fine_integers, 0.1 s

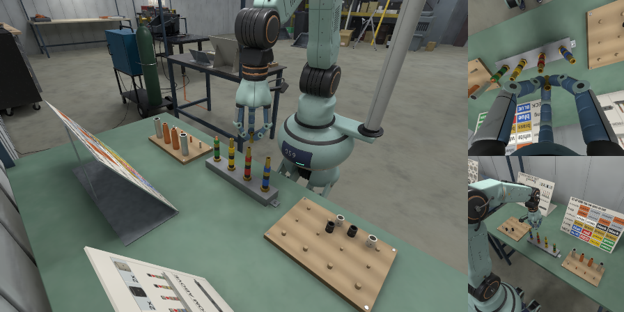R 408 47 194, 1 1 -100, 73 68 1, 7, tips 0 -10 146, 12 7 146, -10 5 146. Base. Camera 833 404 496, -59 -58 -56, -71 70 2
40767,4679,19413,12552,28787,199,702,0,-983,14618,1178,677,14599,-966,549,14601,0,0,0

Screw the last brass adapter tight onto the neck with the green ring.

40598,-882,19397,11008,29311,-21,0,0,52,14068,-166,-86,13841,358,-122,13811,-3,-17,0
